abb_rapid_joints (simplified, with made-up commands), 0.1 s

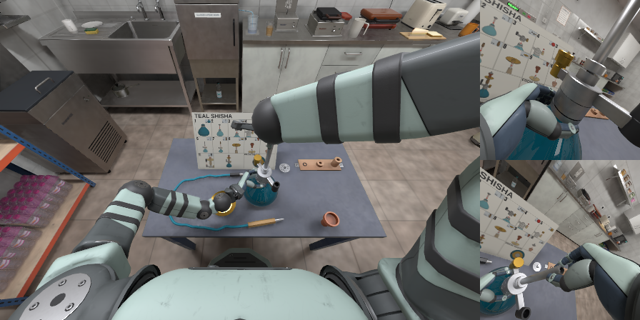R joints 159 0 44 120 52 -17 40, 452 -96 1080, 0 0 -100, 88 -48 0, 3, tips 15 28 105, 13 51 105, 5 37 53, -8 36 46. L joints 60 23 57 97 -46 24 -39, 453 -94 847, 9 -97 -22, -100 -9 0, 50, tips 14 -11 104, 18 -71 106, 4 -76 105, -10 -85 102. Torso joints 736. Base. Head 0 55. Camera 125 3 1459, 57 0 -82, 0 -100 0
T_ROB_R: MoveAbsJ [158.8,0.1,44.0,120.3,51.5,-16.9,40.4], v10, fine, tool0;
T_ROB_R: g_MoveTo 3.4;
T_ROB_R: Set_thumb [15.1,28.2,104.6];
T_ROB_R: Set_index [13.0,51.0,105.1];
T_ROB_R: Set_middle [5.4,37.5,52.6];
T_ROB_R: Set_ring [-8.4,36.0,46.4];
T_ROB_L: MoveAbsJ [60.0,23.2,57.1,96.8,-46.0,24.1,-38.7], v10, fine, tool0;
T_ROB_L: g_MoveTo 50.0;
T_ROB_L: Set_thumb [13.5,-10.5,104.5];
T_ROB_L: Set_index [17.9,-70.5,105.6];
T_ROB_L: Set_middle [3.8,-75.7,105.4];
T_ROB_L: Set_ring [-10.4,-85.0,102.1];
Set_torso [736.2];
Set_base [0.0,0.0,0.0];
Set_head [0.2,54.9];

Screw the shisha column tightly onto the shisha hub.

T_ROB_R: MoveAbsJ [155.2,-8.9,43.5,109.5,60.7,-32.4,56.5], v500, fine, tool0;
T_ROB_R: g_MoveTo 0.0;
T_ROB_R: Set_thumb [15.4,44.3,98.9];
T_ROB_R: Set_index [15.6,35.7,99.0];
T_ROB_R: Set_middle [5.3,37.1,53.4];
T_ROB_R: Set_ring [-8.3,35.5,46.8];
T_ROB_L: MoveAbsJ [59.8,22.9,57.2,96.5,-46.0,24.1,-38.7], v20, fine, tool0;
T_ROB_L: g_MoveTo 35.1;
T_ROB_L: Set_thumb [11.2,-37.5,98.5];
T_ROB_L: Set_index [18.5,-55.1,103.6];
T_ROB_L: Set_middle [3.2,-66.5,105.0];
T_ROB_L: Set_ring [-11.1,-79.0,103.1];
